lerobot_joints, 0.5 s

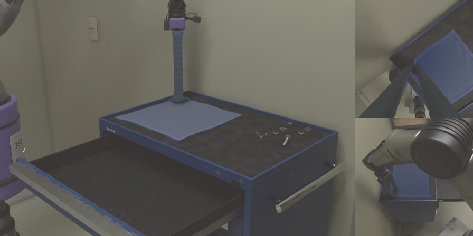R joints -15 35 96 0 48 14, 724 190 988, 0 1 -100, 2 -100 -1, 5. Torso joints 197. Camera 750 -1533 1530, -2 94 -35, 100 1 -2
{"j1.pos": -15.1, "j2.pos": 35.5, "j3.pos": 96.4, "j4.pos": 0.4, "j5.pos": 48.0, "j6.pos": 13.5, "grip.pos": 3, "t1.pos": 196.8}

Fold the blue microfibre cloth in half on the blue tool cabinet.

{"j1.pos": -13.9, "j2.pos": 32.7, "j3.pos": 95.8, "j4.pos": 0.4, "j5.pos": 51.4, "j6.pos": 20.8, "grip.pos": 3, "t1.pos": 196.8}
